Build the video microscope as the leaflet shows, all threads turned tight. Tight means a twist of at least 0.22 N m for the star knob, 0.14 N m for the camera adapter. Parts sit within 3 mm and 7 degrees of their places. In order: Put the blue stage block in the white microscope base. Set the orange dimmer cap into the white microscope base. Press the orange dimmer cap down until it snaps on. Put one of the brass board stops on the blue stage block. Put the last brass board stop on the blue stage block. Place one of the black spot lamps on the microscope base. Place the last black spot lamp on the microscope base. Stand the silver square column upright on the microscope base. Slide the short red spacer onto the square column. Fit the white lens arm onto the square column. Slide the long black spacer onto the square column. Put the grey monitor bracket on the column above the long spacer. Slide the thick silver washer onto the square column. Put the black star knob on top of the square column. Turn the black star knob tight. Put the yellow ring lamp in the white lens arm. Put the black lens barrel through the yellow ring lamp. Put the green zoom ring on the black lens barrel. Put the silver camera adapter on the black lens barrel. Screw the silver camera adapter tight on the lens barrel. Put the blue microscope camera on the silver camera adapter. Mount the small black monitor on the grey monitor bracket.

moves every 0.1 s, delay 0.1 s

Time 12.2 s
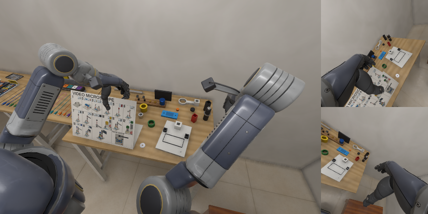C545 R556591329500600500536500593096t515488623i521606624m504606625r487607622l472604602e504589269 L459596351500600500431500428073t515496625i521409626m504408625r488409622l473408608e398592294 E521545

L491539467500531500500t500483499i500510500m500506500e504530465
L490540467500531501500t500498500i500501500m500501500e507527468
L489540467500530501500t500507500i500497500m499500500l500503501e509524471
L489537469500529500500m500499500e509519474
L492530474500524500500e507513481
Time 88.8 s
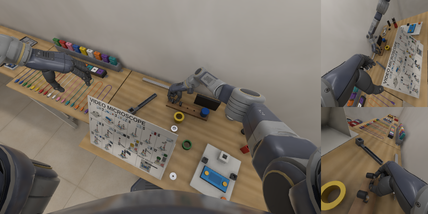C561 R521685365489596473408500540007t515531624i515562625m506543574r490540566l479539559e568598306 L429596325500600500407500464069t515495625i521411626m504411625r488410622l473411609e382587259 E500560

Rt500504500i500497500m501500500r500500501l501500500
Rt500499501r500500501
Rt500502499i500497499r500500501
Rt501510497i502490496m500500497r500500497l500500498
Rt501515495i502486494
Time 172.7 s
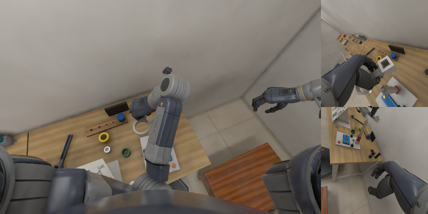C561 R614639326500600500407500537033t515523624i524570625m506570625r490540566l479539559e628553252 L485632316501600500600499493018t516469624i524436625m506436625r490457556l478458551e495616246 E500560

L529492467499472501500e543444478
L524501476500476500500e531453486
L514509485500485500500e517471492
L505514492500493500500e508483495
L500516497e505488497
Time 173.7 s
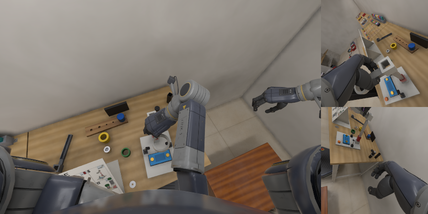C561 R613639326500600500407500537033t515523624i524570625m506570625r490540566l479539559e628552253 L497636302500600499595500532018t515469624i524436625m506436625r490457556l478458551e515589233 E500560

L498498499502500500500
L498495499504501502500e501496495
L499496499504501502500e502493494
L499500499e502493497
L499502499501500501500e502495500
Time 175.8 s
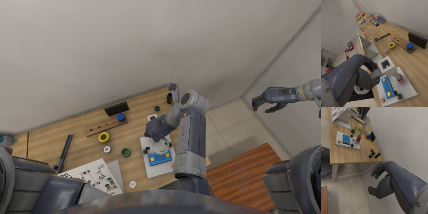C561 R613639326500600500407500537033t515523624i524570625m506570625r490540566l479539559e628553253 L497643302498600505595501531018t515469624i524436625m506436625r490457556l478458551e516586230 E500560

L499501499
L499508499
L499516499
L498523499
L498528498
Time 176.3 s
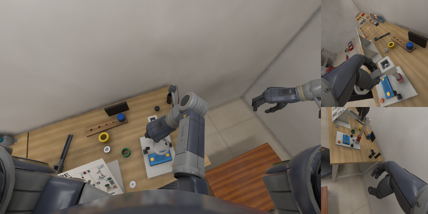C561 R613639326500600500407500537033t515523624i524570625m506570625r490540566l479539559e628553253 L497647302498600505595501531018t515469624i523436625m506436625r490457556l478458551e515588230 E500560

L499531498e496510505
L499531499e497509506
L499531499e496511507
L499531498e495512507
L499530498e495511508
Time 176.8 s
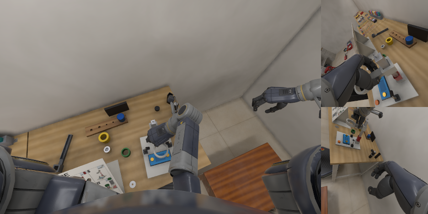C561 R613639326500600500407500537033t515523624i524570625m506570625r490540566l479539559e628553253 L497662302498600505595501531018t515469624i523436625m506436625r490457556l478458551e512594233 E500560

L499530499
L499527499
L499522498
L499515498
L499509498
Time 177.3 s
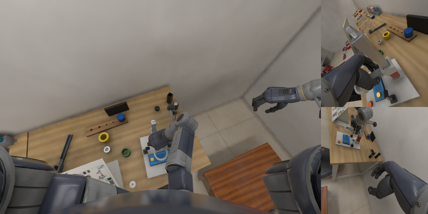C561 R613639326500600500407500537033t515523624i524570625m506570625r490540566l479539559e628552253 L497679302498600505595501531018t515469624i523436625m506436625r490457556l478458551e509600236 E500560

L499504499
hold
hold
hold
Lt501485495i499508497m500507497
Lt501500500i500501500m500501500
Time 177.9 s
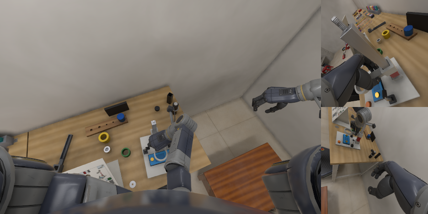C561 R614639326500600500407500537033t515523624i524570625m506570625r490540566l479539559e628553253 L497682302498600505595501531018t515469624i523437625m506436625r490457556l478458551e509601237 E500560

Lt500502500i500499500m500499500
Lt500502500i500497500m500497500
Lt500503500i500496500m500496500
Lt500508500i500492500m500492500r500501502l500501501
Lt500507500i500494500m500494500r500500504l501502505
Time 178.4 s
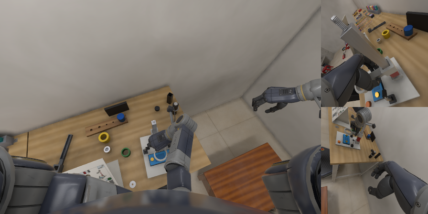C561 R613639326500600500407500537033t515523624i524570625m506570625r490540566l479539559e628553253 L497683302498600505595501531026t515474624i523432625m506432625r490457556l478458551e509601237 E500560

Lm500497500r500502506l500501503
Lr500501503l501502503
Lr500500502l501502503
Lr500500502
hold
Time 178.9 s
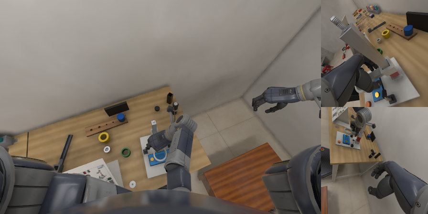C561 R613639326500600500407500537033t515523624i524570625m506570625r490540566l479539559e628553253 L497683302498600505595501531037t515480624i523427625m506427625r490458562l479461557e508601237 E500560

Lr500500502l500500502
Lr500500502
hold
Lr500501501l500499501
Lr500501501
R497501499499505501500t500493500i500507500m500508500 L499493498
R495504498496514502500 L499480498
R492508498494522503500 L494470498500502500500e506489490
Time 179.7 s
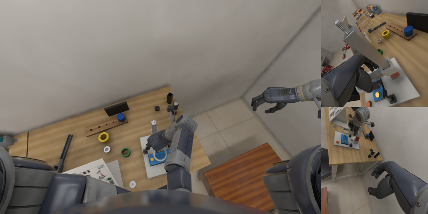C561 R613640326499600498409500542040t515520624i524574625m506575625r490540566l479539559e628553252 L497680301498600505595500531037t515480624i523427625m506427625r490460566l478461560e509601237 E500560

R488510499493528504500 L484466500500506500500e504490485
R484513501493532506500 L473466501500509500500e499495482
R480514504494533507500 L464466502500512500500e495500480
R474515509495532508500 L459467503500514500500e493502481
R467517514496532509500 L457467504500515500500e493503485
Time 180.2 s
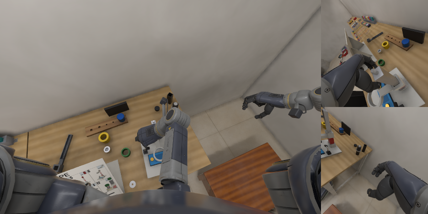C560 R605647327484598490445500584047t515516624i524577625m506578625r490540566l479539559e628552250 L485662303499600505599500516037t515480624i523427625m506427625r490460566l478461560e509597228 E500560

R461518518497530508500 L457466504500515501500e499495489
R458517522498526507500 L457466504500515501500e505488494
R457516525499522506500 L458467504500515500500e511482500
R456515526500518505500 L458467504500516500500e517474508
R456514527500516504500 L457467504500517501500e517476514
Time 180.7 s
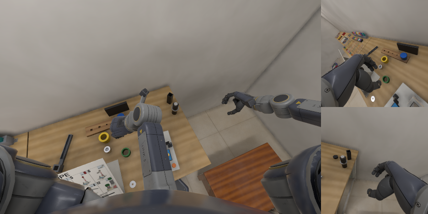C560 R583656339467594497492500600047t515516624i524577625m506578625r490540566l479539559e627554262 L462644305501600505599500487037t515480624i523427625m506427625r490460566l478461560e510593223 E500560

R456513527501514504500 L456468504500519501500e510490519
R457513526501512504500e479516543 L456472505500522501500
R459512525501512503500e480522534 L457475506500525500500
R461511524501512502500e481528526 L459478506500526500500
R463511522501511503500e481528522 L462483507500527501500
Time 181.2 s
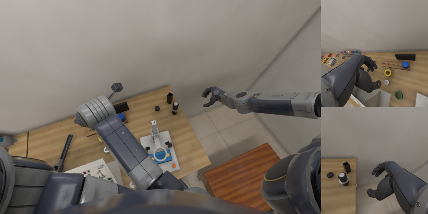C561 R560664354460591507517500599047t515516624i524577625m506578625r490540566l479539559e617561286 L439628308503600503586499450037t515480624i523427625m506427625r490460566l478461560e516590237 E500560

R463511522501510503500e480533518 L465486507500529501500
R463511523501510503500 L469489508500530501500
R463511522501511503500 L472493508500529501500
R461511523502511503500 L473496507500529500500
R459511524503512503500e462529520 L474498507500531500500e445509557
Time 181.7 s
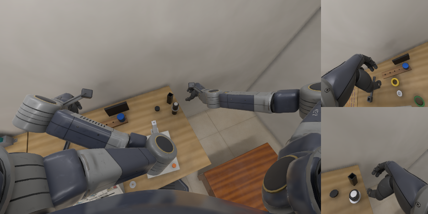C561 R540670367457589516536501593047t515516624i524577625m506578625r490540566l479539559e605577296 L422622313502600501549500413037t515480624i523427625m506427625r490460566l478461560e498607271 E500560

R462511522502511503500 L476499506501530500500e452496551
R470510517502509502500 L482499505501524500500e462494536
R477508513502507502500 L487499504501518500500
R480507512501506502500 L490499502500516500500e477490523
R483509510501506501500 L491498502500517500500e489459541
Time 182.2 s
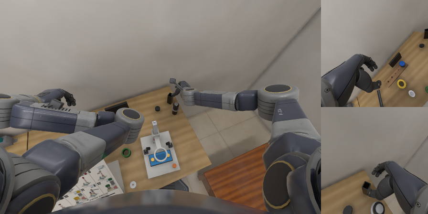C561 R523676378456586526552500586047t515516624i524577625m506578625r490540566l479539559e587590304 L413622316503600500505500400037t515480624i523427625m506427625r490460566l478461560e475608293 E500560

R487516507501504501500 L491498506500523501500e489430553
R493520504 L493497509500529501500e483424547
R497513501 L497494509500532501500e480431533
L502492508501533501500e485441521
R501498498 L512490507501534501500e495451511
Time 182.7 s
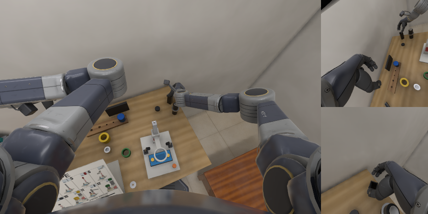C561 R518684381457586528556501583047t515516624i524577625m506578625r490540566l479539559e576596305 L409620320502600499462500407037t515480624i523427625m506427625r490460566l478461560e466577315 E500560

L523488507500534501500e506460503
Re496498501 L533486507500534501500e519464498
Re497499502 L538486508500532501500e526468494
L534488507500526501500e524476492
L525491504500519500500e518482493
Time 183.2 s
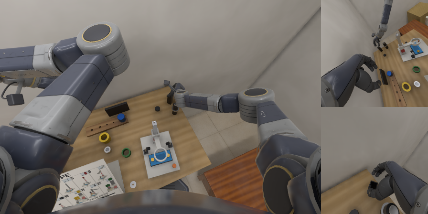C561 R518684381457586529555500583047t515516624i524577625m506578625r490540566l479539559e576596305 L424614325500600499412500452037t515480624i523427625m506427625r490460566l478461560e471555317 E500560

L513495501500510499500
hold
hold
L499500499501500500500
hold
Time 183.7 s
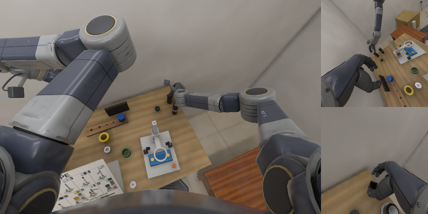C561 R518684381457586529555500583047t515516624i524577625m506578625r490540566l479539559e576596305 L429612326500600500407500464037t515480624i523427625m506427625r490460566l478461560e476550315 E500560

L500499499500500500500
hold
hold
L500500498
R500504498
R501512496501501500500
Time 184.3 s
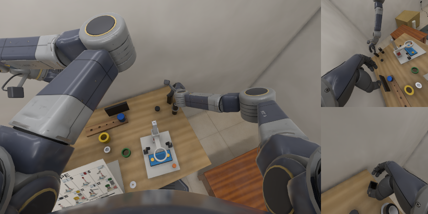C561 R518684381457586528555500583047t515516624i524577625m506578625r490540566l479539559e576596305 L429612326500600500407500464037t515480624i523427625m506427625r490460566l478461560e475550315 E500560

R502520496
R502525498
R501524499t500505500i500495500m500492500
R500520499m500490500
R500513499t500505500i500495500m500495500e488512493
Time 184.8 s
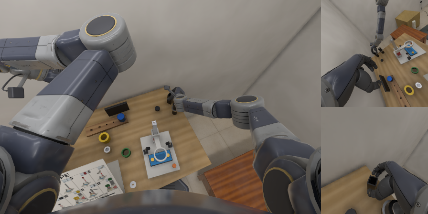C561 R519695381457585529556500583044t515517624i524576625m506576625r490540566l479539559e570603302 L429612326500600500407500464037t515480624i523427625m506427625r490460566l478461560e475550315 E500560

R500505498t500504500i500495500m500496500
Rt500504500i500495500
Rt500504500
Rt500504500i500495500m500495500
Rt500499500i500495500
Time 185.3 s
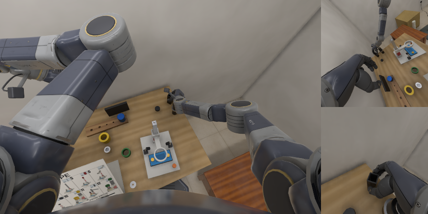C561 R519698380457585530556500583030t515524624i524568625m506569625r490540566l479539559e568606300 L429612326500600500407500464037t515480624i523427625m506427625r490460566l478461560e475550315 E500560

Rt500504499i499498499m500499499
Rt501514497i499496499m500497498r500501498l500501498
Rt502523494i499494498m500494497r500500497l501500497
Rt502522494i499491498m500491497r500500497l501500497
Rt502521494i499488497m499489496r500500497l501500497
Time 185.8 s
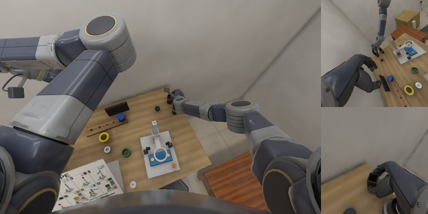C561 R519698380457585530556500583026t515526624i524567625m506568625r490541564l479539558e568606300 L429612326500600500407500464037t515480624i523427625m506427625r490460566l478461560e475550315 E500560

Rr500500497
Rr500500497l500500498
Ri498489497r500500497l500500498
hold
R500493499r500501497l500501498
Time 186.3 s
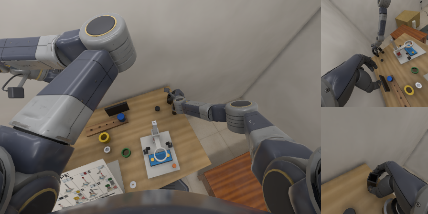C561 R519698380457585530556500583026t515526624i524567625m506567625r491540559l479539553e568606300 L429612326500600500407500464037t515480624i523427625m506427625r490460566l478461560e475550315 E500560

R500481499
R500472496500499500500
R498469490500497500500r499501499l500501499e523485504
R495467483500494500500e526483502
R492465473500490500500e530482500
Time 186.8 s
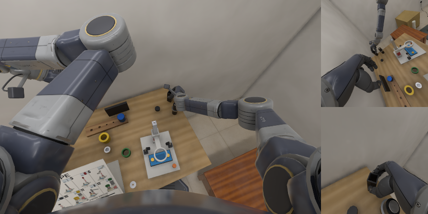C561 R518688379456585529555500584026t515526624i524567625m506567625r490541557l479540552e576601301 L429612326500600500407500464037t515480624i523427625m506427625r490460566l478461560e475550315 E500560

R489463466500488500500r500502499l500501500e531481498
R488463464500487500500e527479499
R488463465499487500500e523477500
R488463465499487500500e520475501
R487463465500487500500e517474502
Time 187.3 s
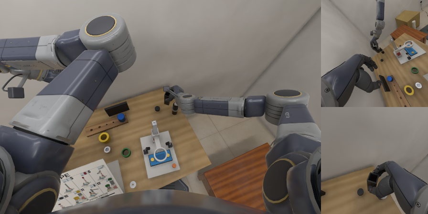C561 R512668362452586519536500593026t515526624i524567625m506567625r490543556l478542551e592591300 L429612326500600500407500464037t515480624i523427625m506427625r490460566l478461560e475550315 E500560

R487462465500487500500e514473503
R487462465499487500500e512471504
R487463465499487501500e510470504
R487463465500487501500e508469504
R487462465500487500500
